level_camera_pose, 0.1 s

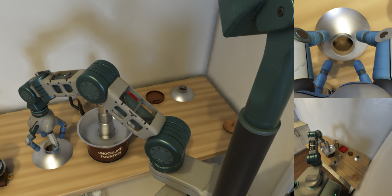R -368 841 711, 0 100 0, -65 0 76, 79, tips 0 -49 157, 49 0 158, 0 49 157, -49 0 157. Camera 914, 2 65 76, 100 -2 0
R408710428500600500435500576079t500500500i500500500m500500500r500500500

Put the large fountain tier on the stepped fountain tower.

R408715428500600500435500576070t500502500i496500500m500497500r503500500
